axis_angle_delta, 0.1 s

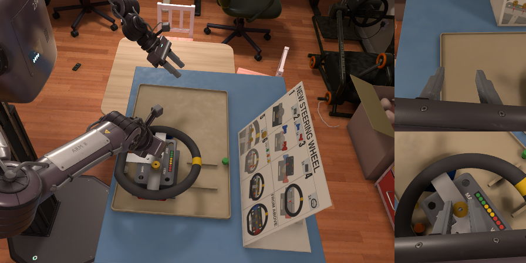R 442 -75 108, 29 50 -82, 87 -50 0, 23. L 479 263 132, 74 -11 -66, -14 -99 0, 48. Base. Camera 520 -713 919, 3 66 -75, 100 4 8

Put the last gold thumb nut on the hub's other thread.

right position: 0.0 0.0 -0.4; rotation: -0.59 0.45 -0.67 0.7; gripper: 0.0
left position: 0.0 0.0 0.0
base: 0.0 0.0 0.0
